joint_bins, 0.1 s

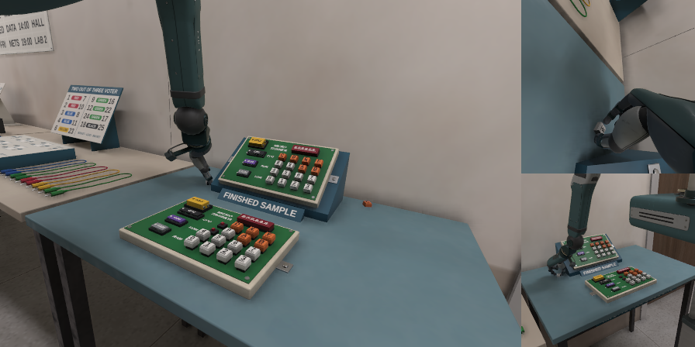R joints -29 80 86 -29 -36, 588 283 17, 34 -22 -91, 54 84 0, 12, tips 16 28 124, 15 66 125, 7 43 74. Torso joints 842. Base. Camera 22 -249 272, 82 50 -29, 53 -85 5

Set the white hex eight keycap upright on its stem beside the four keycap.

128 128 128 128 128 17 128 129 128 128 126 128 128 128 128 128 128 128 128
